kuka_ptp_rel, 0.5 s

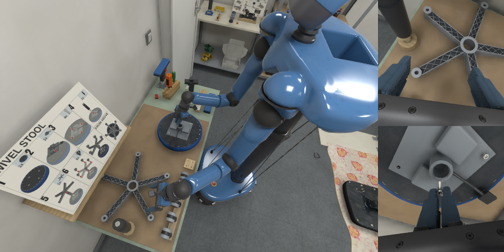R joints -26 6 104 4 -95 -17, 472 -9 158, 20 18 -96, -69 73 -1, 9. L joints 47 4 111 22 -81 148, 470 513 225, 63 13 -76, 21 -98 0, 94. Torso joints 714. Base. Camera 310 678 1129, 7 -57 -82, -97 -22 7

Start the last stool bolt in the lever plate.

R: PTP_REL {A1 8.11, A2 -1.52, A3 -6.01, A4 -2.91, A5 12.00, A6 14.99}
R: GRIP(0.4)
